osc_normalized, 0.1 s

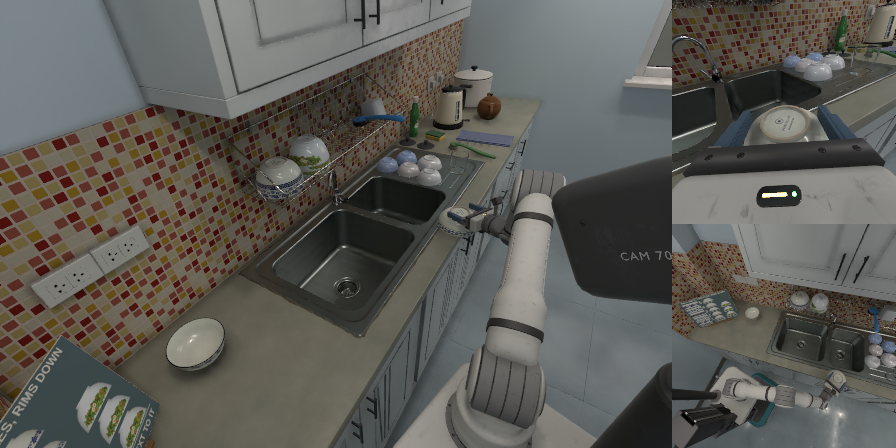R 491 -603 885, 96 -25 -16, -26 -97 -2, 95. Base. Camera -4 398 1630, 63 -50 -59, -67 -74 -8

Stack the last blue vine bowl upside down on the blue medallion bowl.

[0.000, 0.000, 0.000, 0.000, 0.000, 0.000, -0.73, 0.000, 0.000, 0.000]
